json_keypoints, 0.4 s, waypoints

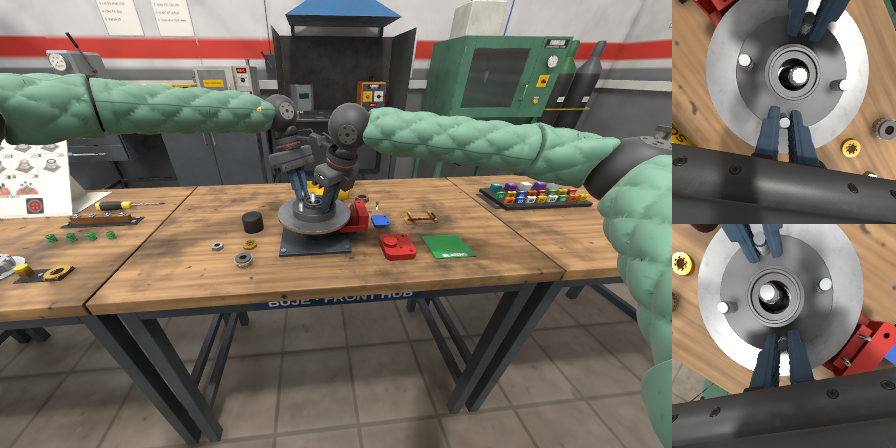R 718 -45 116, 22 22 -95, 70 -71 0, 11. L 788 21 119, -21 -20 -96, -70 71 0, 11. Base. Head -6 31. Camera 156 -10 409, 84 -9 -53, -10 -99 0
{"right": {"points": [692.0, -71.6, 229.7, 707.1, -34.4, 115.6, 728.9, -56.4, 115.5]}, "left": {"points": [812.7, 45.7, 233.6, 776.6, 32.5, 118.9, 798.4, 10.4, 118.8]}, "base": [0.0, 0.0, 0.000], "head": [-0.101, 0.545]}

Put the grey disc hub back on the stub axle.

{"right": {"points": [692.0, -69.8, 219.6, 711.2, -36.3, 105.5, 725.2, -50.5, 105.5]}, "left": {"points": [813.2, 47.0, 225.2, 780.4, 28.5, 110.9, 794.6, 14.4, 110.8]}, "base": [-0.1, -0.2, 0.000]}
